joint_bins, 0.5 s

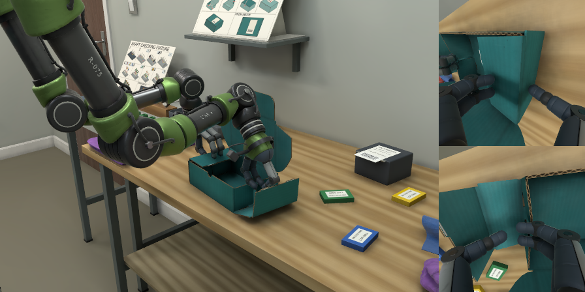R joints -18 18 78 -43 -104 -79, 568 -151 56, 6 -5 -100, 0 100 -5, 13, tips 0 -16 129, 12 14 131, -12 15 131. L joints -10 12 90 -8 -94 -80, 565 80 66, 13 -55 -83, 8 84 -54, 51, tips 0 34 133, 12 -34 133, -12 -34 134. Torso joints 676. Base. Camera -68 -1004 575, 48 80 -35, 85 -53 -4

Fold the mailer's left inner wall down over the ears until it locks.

128 128 128 128 128 128 33 128 128 128 128 128 128 128 127 128 97 125 122 66 124 163 91 128 127 127 128 129 127 128 129 127 128 128 128 128
